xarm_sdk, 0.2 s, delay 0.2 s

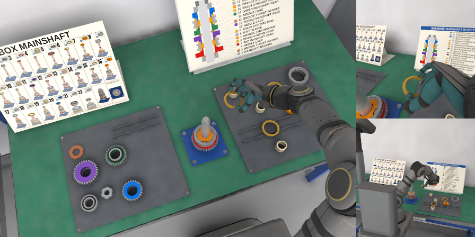R 533 -92 146, 7 67 -74, 100 -10 0, 32, tips 13 10 92, 13 72 94, 5 38 54. Base. Camera 151 165 983, 41 -9 -91, -31 -95 -5
arm.set_servo_cartesian([532.7, -91.9, 145.7, 179.9, -42.6, 84.6])
arm.set_gripper_position(342)
arm.move_thumb(12.6, 9.8, 91.6)
arm.move_index(12.7, 72.2, 93.6)
arm.move_middle(5.5, 37.6, 54.4)
base.move(0.0, 0.0, 0.0)

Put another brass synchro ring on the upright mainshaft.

arm.set_servo_cartesian([506.0, -35.6, 217.3, 179.6, -43.1, 99.6])
arm.set_gripper_position(182)
arm.move_thumb(12.8, 12.8, 90.7)
arm.move_index(13.3, 65.5, 92.8)
arm.move_middle(5.5, 37.6, 54.3)
